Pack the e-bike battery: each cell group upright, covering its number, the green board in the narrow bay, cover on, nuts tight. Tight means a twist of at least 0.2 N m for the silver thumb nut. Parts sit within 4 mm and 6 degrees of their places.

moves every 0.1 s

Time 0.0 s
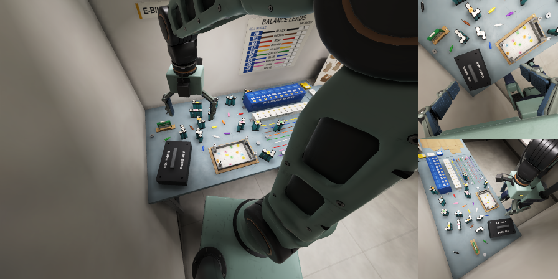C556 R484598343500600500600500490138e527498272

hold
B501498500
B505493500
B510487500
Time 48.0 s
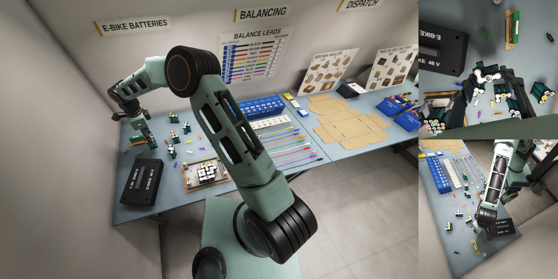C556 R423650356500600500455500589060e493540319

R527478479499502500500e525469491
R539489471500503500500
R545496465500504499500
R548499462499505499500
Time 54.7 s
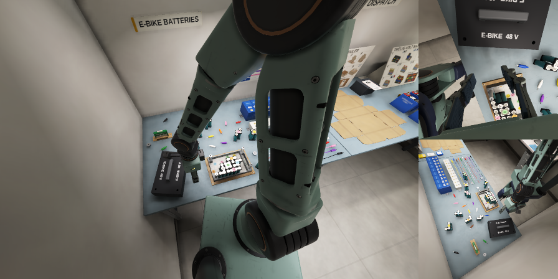C556 R484654309500600500473500596065e520506293

B497506500
hold
hold
hold
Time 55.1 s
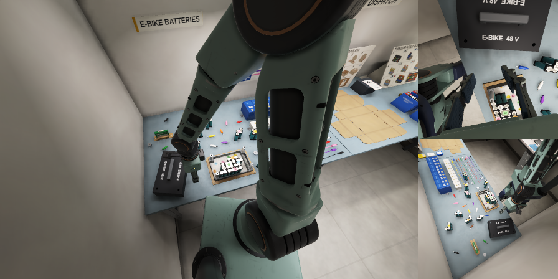C556 R484654309500600500473500596065e520506293

hold
R501500501500500500489
R506500505
R514500511500501500500
R527500521500502500500
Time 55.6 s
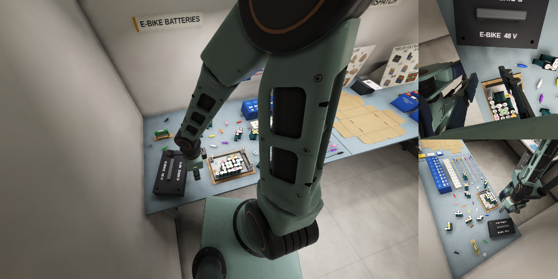C556 R485654311500600500473500596054e522506294

R538500530500502500500
R546500537500503500500
R549500539500504500500
R551500540500505499500
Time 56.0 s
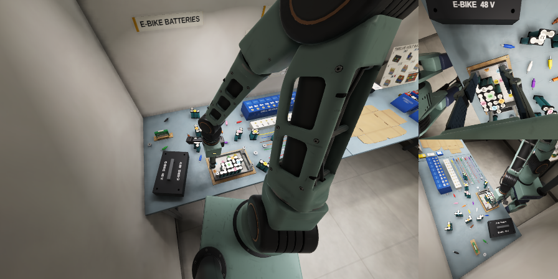C556 R505654326499600500478500598054e535507298

R551500540501505499500
R551500540501505499500
R551500540500505499500
R552500540500505499500
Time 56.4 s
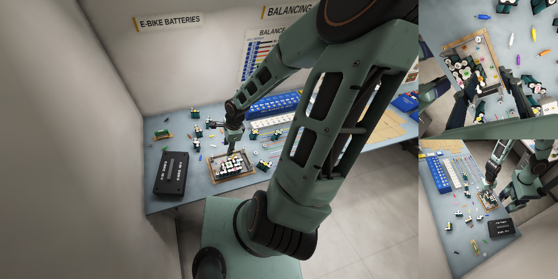C556 R527655344499600499485500599054e548510302

R552500540501505499500
R551500540501505499500
R550500540501505499500
R550501539501505499500
